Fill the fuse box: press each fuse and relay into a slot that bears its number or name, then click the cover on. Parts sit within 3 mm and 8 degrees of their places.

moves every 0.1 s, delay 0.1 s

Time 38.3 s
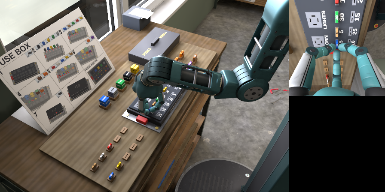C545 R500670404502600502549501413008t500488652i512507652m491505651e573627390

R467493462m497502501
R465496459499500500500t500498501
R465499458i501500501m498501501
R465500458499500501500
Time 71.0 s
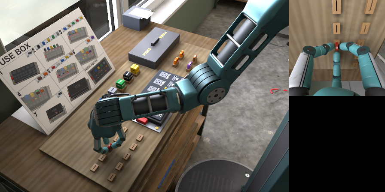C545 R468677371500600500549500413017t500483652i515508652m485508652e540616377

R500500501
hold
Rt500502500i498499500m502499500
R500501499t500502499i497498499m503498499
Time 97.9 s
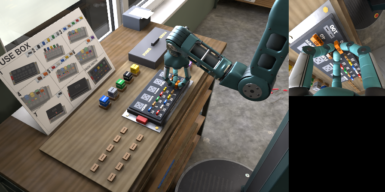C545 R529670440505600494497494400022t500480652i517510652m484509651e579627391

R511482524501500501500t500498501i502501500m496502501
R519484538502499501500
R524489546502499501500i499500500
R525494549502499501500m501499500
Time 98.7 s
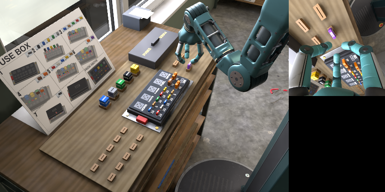C545 R544666471501600498499498400027t500478653i519511652m481511652e575627399

R505525510
R501519502
R500510499
R499504499501500500500
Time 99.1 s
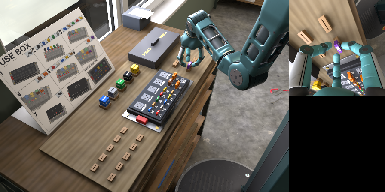C545 R546675475500600499500499400027t500478653i519511652m481511652e575627400

hold
hold
Rt500503500i498499500m502499500
Rt500506500i496498500m504497500
Ri496498500
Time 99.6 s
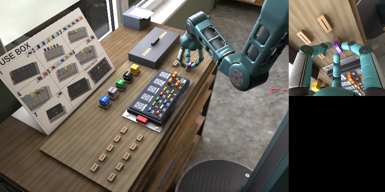C545 R546675475500600500500500400025t500479653i518511652m482511653e576627399

Rt500506500i496497500m505497500
Rt500506500i496497500m505497500
Rt500506500i496497500
Rt500504500i499500500m505497500
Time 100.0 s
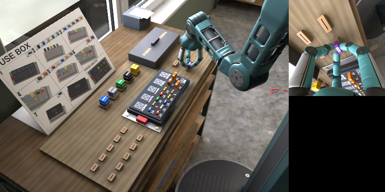C545 R546675475500600500500500400013t500487653i514508653m487507653e576627399

Rt500500499m505497499
Rm506497499
Rm506497499
Rt500505498i493496497m506497497
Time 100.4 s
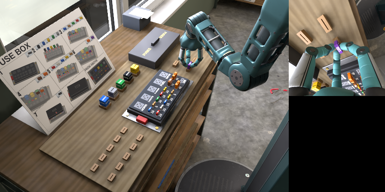C545 R546675475500600500500500400011t500487652i515509653m491505653e576627399

Rt500514493i481489489m517490488
Rt500522488i471483480m526485479
Rt500521486i469482476m527484476
R500498500t500519488m526485478
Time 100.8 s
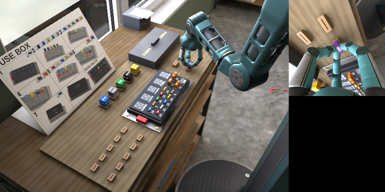C545 R546675475500600500500500400003t500493650i514508653m494503651e576627399

R500492500
R500484498
R496479490
R490479479499500499500
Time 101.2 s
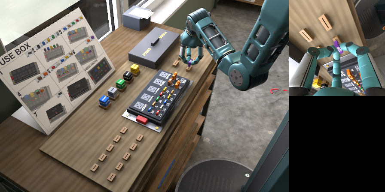C545 R545670474500600500499500400003t500493650i514508653m494503651e576627399

R484483467498501498500
R480487459497501497500
R479493456496501497500
R481499459496502498500
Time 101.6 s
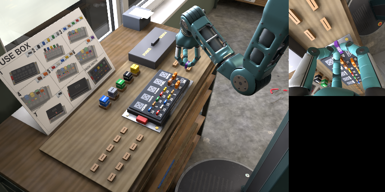C545 R539664460503600497499497400003t500493650i514508653m494503651e576627396

R486506470497502498500
R492510482
R496508493498500499500
hold
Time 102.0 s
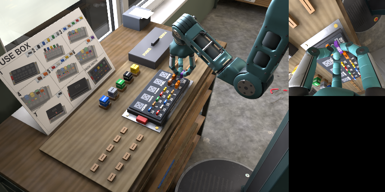C545 R534667449506600494496495400003t500493650i514508653m494503651e577627393

hold
hold
R500500499500500502500
R500501498501500502500
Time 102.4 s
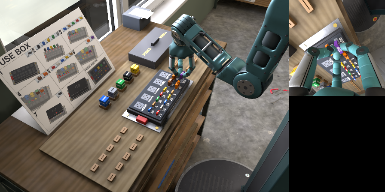C545 R534667449506600493497494400003t500493650i514508653m494503651e577627393

R500504499
R499506500
R500507500
R500506500
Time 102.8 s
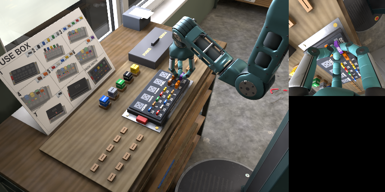C545 R534669448504600494497494400003t500493650i514508652m494503651e578627392

R500508500
R500509500
R500510500
R500511499
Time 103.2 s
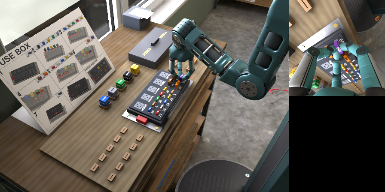C545 R534670448504600495497495400003t500494650i514508652m494503651e579627392

R500510499
R500507500
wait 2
R500503500t500515490i472484481m522487482
R500501500t500503497i484491491m509495492
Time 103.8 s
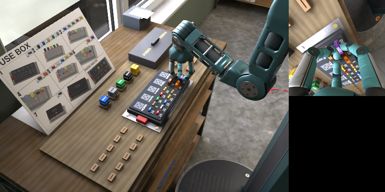C545 R534671448504600495497495400002t500494650i514508652m494503651e579627391

R500500500t500490502i499500499m493504500
R500499500t500485503i505503500m487508502
R500493500t500484503i505503500m486508502
R497486501t500493502i502501500m490506503
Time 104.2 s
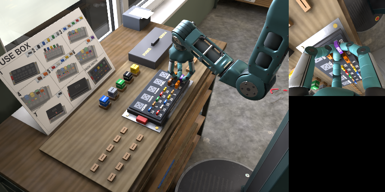C545 R534671448505600494497494400017t500483652i517510652m487507651e579627391

R486485503501500501500t500495500i504503500m490506501
R474488504t500493500i507504500m492505500
R461492506501499501500m495503500
R453495508
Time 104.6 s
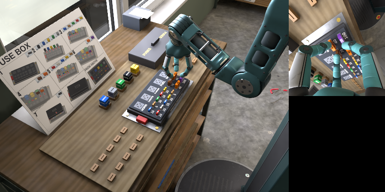C545 R526665449503600495497495400037t500474652i522513652m476514652e572627397

R450498508501499501500
R449500508502499501500
R450502508502499502500
R450504508
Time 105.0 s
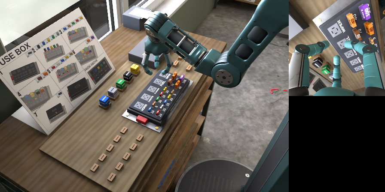C545 R505665453503600497499497400042t500471652i525515652m475515653e556622404

R451506508501500502500
R454508508502500502500
R465512506
R477514503501499501500
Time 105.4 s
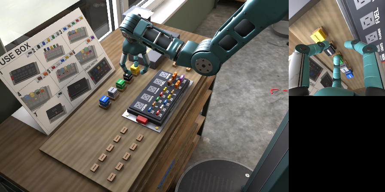C545 R485668456501600499499499400042t500471652i525515652m475515653e542615410

R490514502
R498513500
R501508500
hold
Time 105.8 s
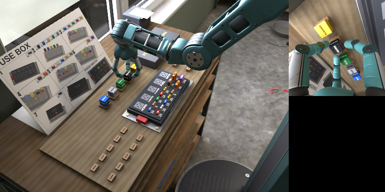C545 R481674457500600500500500400042t500471652i525515652m475515653e540614410

hold
hold
Rt500505500i495497500m505497500
R500500500t500511500i491495500m510494500
Rt500506498i493496497m508496497
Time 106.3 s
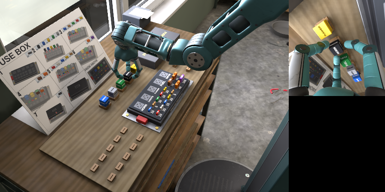C545 R481674457500600500500500400037t500473652i524514652m476514653e540614410

Rt500501500i499500500m501499500
Ri497498500
Rt500509497i493496497m510494496
Rt500518492i481489489m522487488
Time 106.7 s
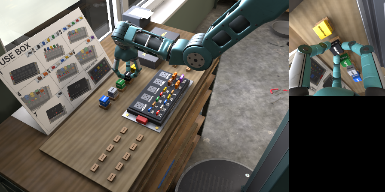C545 R481674457500600500500500400031t500475653i519511652m479512653e540614410

Rt500526487i473485481m531482479
R500496500t500519491i481489489m524486486
R500488500t500517492i485491492m522487488
R502482492
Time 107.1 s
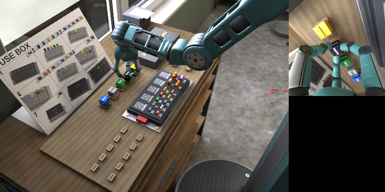C545 R481673457500600500500500400024t500478652i515509650m481511652e540614410

R506480479
R510483465501500501500t500518492i483490491m523486487
R513486455t500521490i480489488m526484484
R515490449501500502500t500523488i478487486m529483481
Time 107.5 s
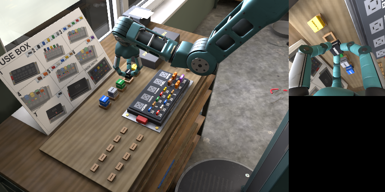C545 R484665447499600501500501400025t500478652i515509650m481511652e546619403

R516494448501500502500t500524487i477486484m530482480
R516498448501501502500i477487485
R515500449m529482480
R512504457500500501500
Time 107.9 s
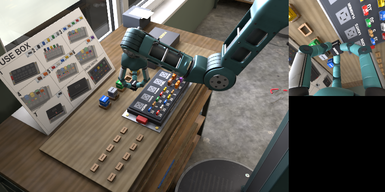C545 R489662427496600503499503400024t500478652i515509650m481511652e554623395

R508509470500500501500
R505509484
R502505494t500519491i484490491m523485486
Rt500517492i486491492m521486487
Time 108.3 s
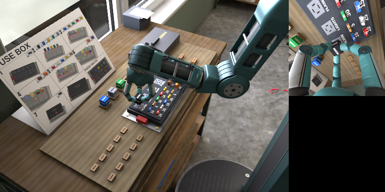C545 R493665414494600504499504400024t500478652i515509650m481511652e560625391

Rm521486487
Rm521486487
R500501500m521486487
R499501500499500499500m521486487
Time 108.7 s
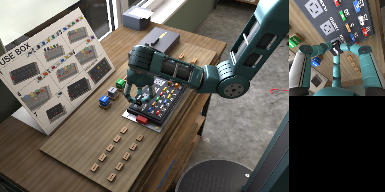C545 R493665414494600503499503400024t500478652i515509650m481511652e560625391

R499503500m521486487
R499504500m521486487
R500506500m521486487
R500506500m521486487
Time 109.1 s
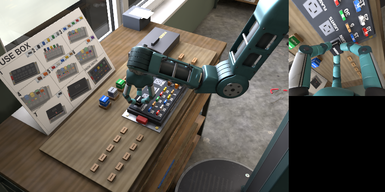C545 R493667414495600502499502400024t500478652i515509650m481511652e560625391

R500508500t500519491i484491491m523485486
R500509500t500521490i481489489m525483484
R500510500t500523488i479488487m528482481
R500512500t500524487i478487486m529481479
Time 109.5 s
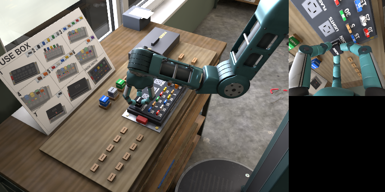C545 R493668414495600503499503400024t500478652i515508650m481511652e560625391

R500513499m529481480
Ri479487487m529481480
Rt500523488i476486485m529483481
R500509500
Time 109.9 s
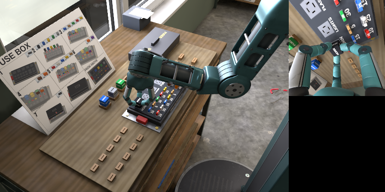C545 R493669414494600503499503400023t500478651i514508649m481511652e560625391

hold
R500506500t500512495i487493493m516491492
R500503500t500501500i499500500m501500500
R500501500t500499500i501500500m499500500
R500501500t500499500i501501500m499500500
R499496500t500498500i501501500m499501500
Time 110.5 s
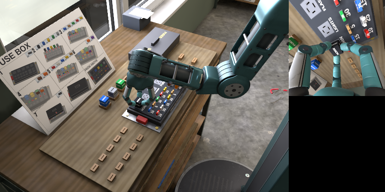C545 R493669414495600503499502400028t500476652i516509650m479512652e560625391

R497488501
R486482503t500497500i502501500m498501500
R471482507500500499500t500498499i502501499
R459488510499500498500t500498500i505503501m497502500
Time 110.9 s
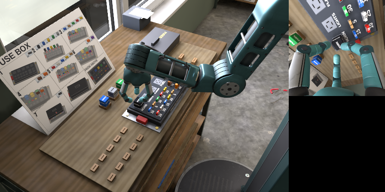C545 R489664414495600502499502400032t500473652i518510650m478513652e557624391

R453496512499500498500i506503502
R452504511499500498500t500499501i505503503
R453511511t500499501i504502502
R461516509499499499500
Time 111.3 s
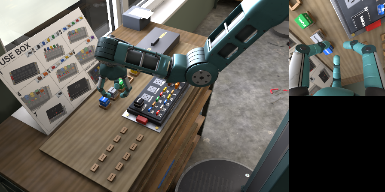C545 R467664420499600501499501400039t500472652i524514652m475514652e533613395

R474522506
R486522503
R495519501
R500512500500500500500
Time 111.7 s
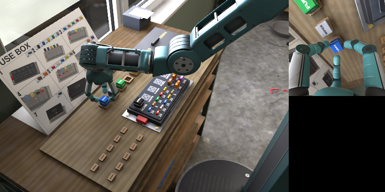C545 R460672422500600500500500400040t500471653i525514652m475514652e525607396

hold
hold
hold
R500501499
R499501499500500501500t500503500i498499500m502499500
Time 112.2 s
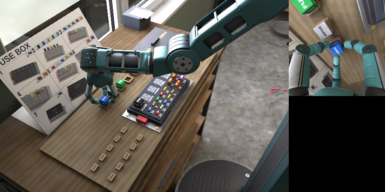C545 R460674421500600500500500400040t500471653i525514652m475514652e525606396

Rt500506500i493496500m507496500
Ri491495500m509495500
Rt500506500i496497500m504498500
Rt500502500m501500500
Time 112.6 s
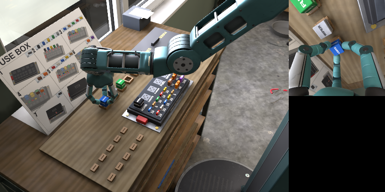C545 R460674421499600500500500400030t500476653i519511653m480512653e525606396

Rt500511495i489494494m512493494
Rt500519490i478487486m523486486
Rt500521489i476486485m526485484
R500498500t500517492i481489489m522487487
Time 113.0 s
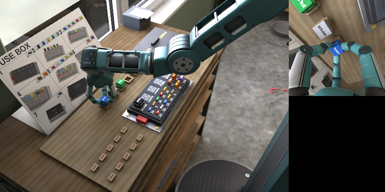C545 R460674421500600500500500400026t500478652i517510651m480511652e525606396

R500491500i482490490
R503484500
R513481501
R525480502
